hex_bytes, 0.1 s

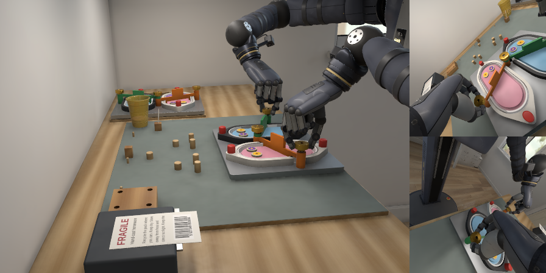R 164 283 1018, 0 100 0, 59 0 -81, 12, tips 14 28 124, 16 65 125, 6 45 62, -10 43 56, -22 41 51. L 193 283 748, 1 100 -1, 100 -1 -1, 12, tips 16 -29 124, 15 -66 125, 6 -45 63, -10 -43 56, -22 -42 51. Base. Camera 360, -1 33 94, 100 3 0

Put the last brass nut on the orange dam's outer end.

7FD801804806805A3FFFF8008008008008008008008008008008008008008008008008008008067F9A4BFFF800800800800800800800800800800800800800800800800800800
